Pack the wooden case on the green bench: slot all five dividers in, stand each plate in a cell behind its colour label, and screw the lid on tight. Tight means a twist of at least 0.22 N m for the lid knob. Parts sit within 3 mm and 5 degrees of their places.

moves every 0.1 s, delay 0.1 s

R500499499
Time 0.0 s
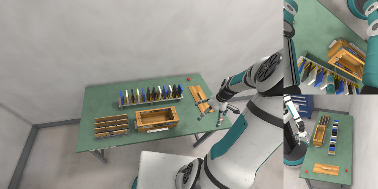C553 R609676352500600500401500510158t500410647i585472647m553573647r447573647l415472647e573540290

Ri502499499l498499499
Ri510497495l490497495
Ri519494489l481494489
Ri518494489l482494489
Ri516495489l484495489
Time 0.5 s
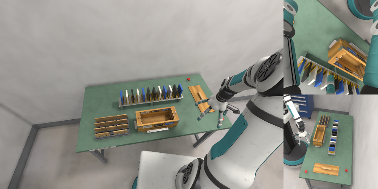C553 R609676352500600500401500510158t500410647i598468640m553573647r447573647l402468640e573540290

Ri512496491l488496491
Ri507498494l493498494
Ri504499496l496499496
hold
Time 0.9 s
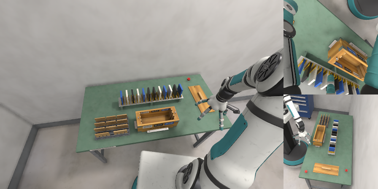C553 R609676352500600500401500510158t500410647i611464631m553573647r447573647l389464631e573540290

B503498500
B510492500
B520485500
B530478500
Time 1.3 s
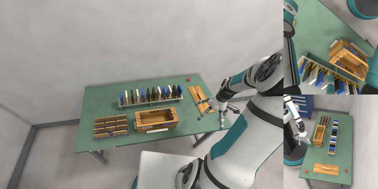C552 R609675352500600500401500510158t500410647i612464629m553573647r447573647l388464629e573540290

B538472500
B543468500
B545466500
B546466500
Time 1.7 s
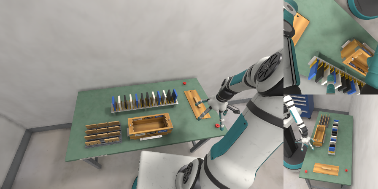C553 R609676352500600500401500510158t500410647i613464629m553573647r447573647l387464629e571540288

B544467500
B539471500
B532476500
B523483500
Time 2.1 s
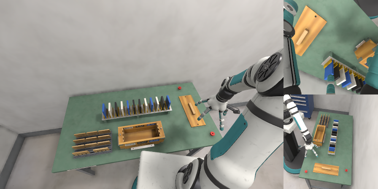C553 R608676351500600500401500510158t500410647i613464629m553573647r447573647l387464629e571540288

B513490500
hold
hold
hold
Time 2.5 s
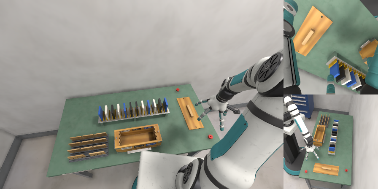C553 R608676351500600500401500510158t500410647i613464629m553573647r447573647l387464629e572540289

hold
hold
hold
hold
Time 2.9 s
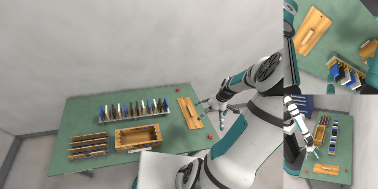C553 R609676352500600500401500510158t500410647i613464629m553573647r447573647l387464629e573540290

hold
R490499498500498500500t500503500m498498500r502498500
R479500498500495500500t500506500m496495500r504495500
R464501497500491500500t500509500m495493500r505493500
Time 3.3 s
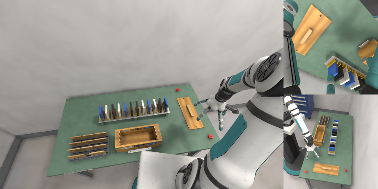C553 R606676351500600500400500508158t500412647i613464629m552571647r448571647l387464629e572540290

R452501496500488500500t500510500m494492500r506492500
R447500495500486500500t500510500m494491500r506491500
R447500495500486501500t500507500m494491500r506491500
R447501496500487501500t500505500m494491500r506491500
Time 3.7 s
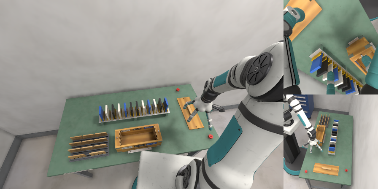C553 R585677350501600500401501490135t500424647i613464629m544561647r456561647l387464629e565537287

R448501496500487501500t500505500m494491500r506491500
R448501495500486501500t500506500m494491500r506491500
R447500495500486501500t500507500m493491500r507491500
R447500495500487501500t500508500m493491500r507491500
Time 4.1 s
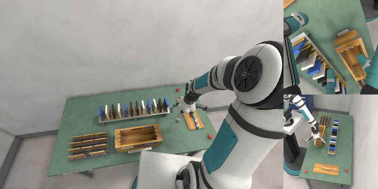C553 R562677348501600500405501469114t500431647i613464629m537551647r463551647l387464629e556536285

R448501495500487501500t500508500m493491500r507491500
R448501494500486501500t500508500m493491500r507491500
R448501493500486501500t500508500m493491500r507491500
R448501491500487501500t500508500m493490500r507490500
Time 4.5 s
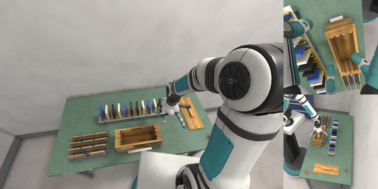C553 R539678346501600500413501451090t500441647i613464629m529540647r471540647l387464629e549535284

R448501490500487501500t500509500m493490500r507490500
R449500489500486502500t500510500m493490500r507490500
R449500488500486502500t500511500m493490500r507490500
R449501487500487501500t500511499m493490499r507490499
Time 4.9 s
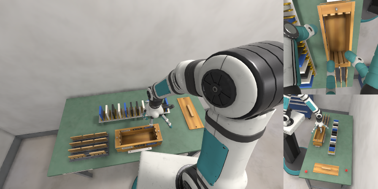C553 R519678342501600500423501436067t500450647i613464629m522530647r478530647l387464629e542536283

R449501487500487501500t500512499m493490499r507490499
R449501487500486501500t500512500m493490500r507490500
R449500487500486501500t500511500m497496500r503496500
R449500487500486501500t500511500m497496500r503496500
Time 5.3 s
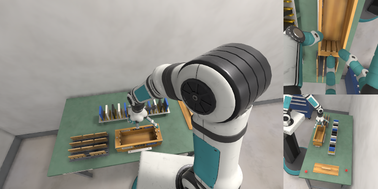C553 R494679336501600500440501420036t500467647i613464629m513518647r487518647l387464629e533537283

R449501488499487501500t500511500r502497500
R449501488499487501500t500509500m499499500r501499500
R449501487500486501500t500506497i499500501m495493497r505493497l501500501
R449500487500486501500t500501500i501500500m499499500r501499500l499500500
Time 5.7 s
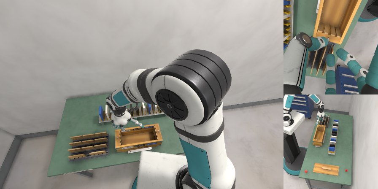C553 R474680331501600500455500411025t500478647i613464629m511516647r489515647l387464629e523541284

R449500487500487501500t500502500
R449501487500487501500t500506498i498501502m497497498r503496498l502501502
R450501487500486501500t500500501i499500501m501501500r499501500l501500501
R450500487500486501500t500499501m501500500r500501500
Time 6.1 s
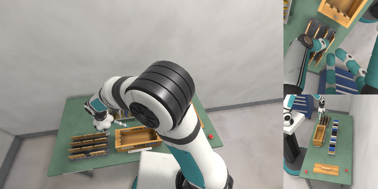C553 R448680324501600500477501403015t500483645i612464630m509512645r491512646l388464630e511546283

R450500487500487501500t500498502m502503501r498503501
R449501487499487501500
R449501487499487501500t500501500
R450501487500487501500
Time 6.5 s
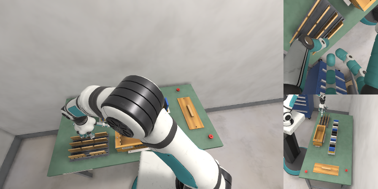C553 R429681319501600500495500400020t500481647i613463629m510514646r490514646l387463629e499554283

R452500487500487501500
R463500489500490501500
R475500493500493501500
R489499497
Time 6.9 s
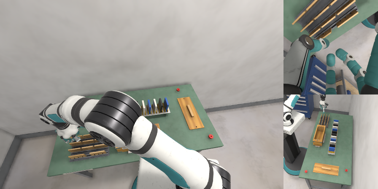C553 R407682314501600500515500401020t500482647i613463629m510515646r490514646l387463629e489564281

R498499499
hold
hold
hold
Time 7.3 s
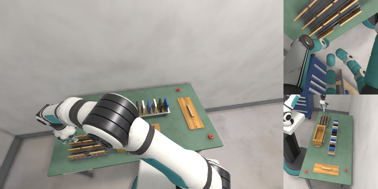C553 R405682313500600500517500401020t500482647i613463629m510515646r490514646l387463629e487566281

hold
R502498500
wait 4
R501502499
R502507499e498510500
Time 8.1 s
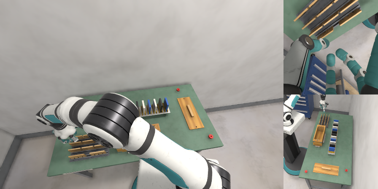C553 R405681313500600500517500401020t500482647i613463629m510515646r490514646l387463629e487566281

R502513499e499517500
R501517500e499522500
R500521500e497524500
R501525499e496525501
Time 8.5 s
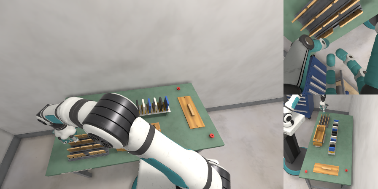C553 R405682313500600500517500401020t500482647i613463629m510515646r490514646l387463629e487566281

R502522499e497523500
R502519499e498522500
R501518500e498523500
R501520500e498524500
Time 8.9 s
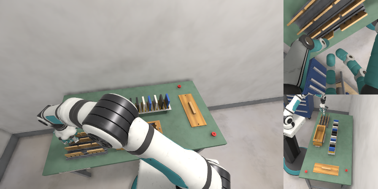C553 R406683313500600500517500401020t500482647i613463629m510515646r490514646l387463629e487566281

R501520500e498524500
R501520499e498524500
R501520499e498524500
R501520499e498524500
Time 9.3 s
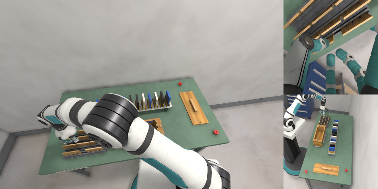C553 R405683313500600500517500401020t500482647i613463629m510515646r490514646l387463629e487567281

R501520500e498523500
R501519500e498522500
R501518500e498522500
R501518499e499522500
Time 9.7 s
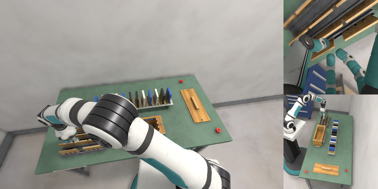C553 R405683313500600500517500401020t500482647i613463629m510515646r490514646l387463629e487567281

R501519499e498523500
R501520499e498523500
R501519500e498522500
R501515500e499520500
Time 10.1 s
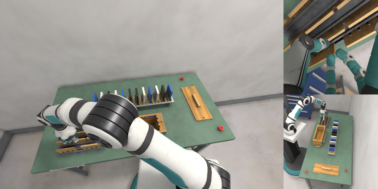C553 R405683313500600500517500401020t500482647i613463629m510515646r490514646l387463629e487568281

R501509500e500516499
R501504499e500510499
hold
hold
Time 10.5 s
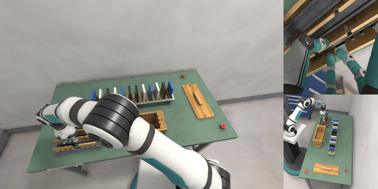C553 R405681313500600500517500401020t500482647i613463629m510515646r490514646l387463629e487566281

R501499500
hold
hold
R502505500
R502512500
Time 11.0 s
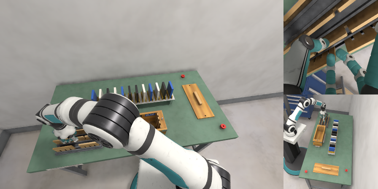C553 R405681313500600500517500401020t500482647i613463629m510515646r490514646l387463629e487566281

R502515500
R501514500t500501500
R501509499t500505500m498497500r502497500
R501505499r503496500
